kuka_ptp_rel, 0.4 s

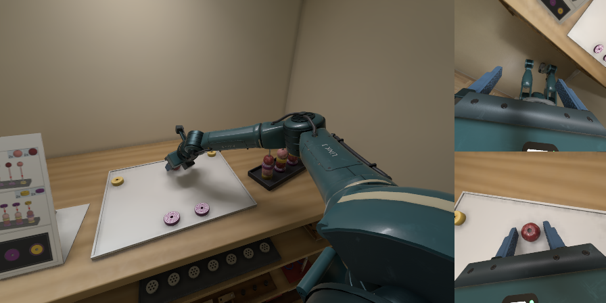R joints 89 47 -105 78 -118 36 44, 680 -300 31, 70 7 -71, 10 -99 1, 52. L joints 146 40 -113 101 -47 99 -125, 376 181 323, 0 0 -100, 0 -100 0, 110. Torso joints 355. Base. Head -41 31. Camera 97 -59 447, 65 -56 -51, -66 -76 0

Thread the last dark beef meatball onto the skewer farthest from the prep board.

R: PTP_REL {A1 -0.28, A2 0.01, A3 0.03, A4 -0.21, A5 0.28, A6 -0.55, A7 -0.74}
R: GRIP(47.3)
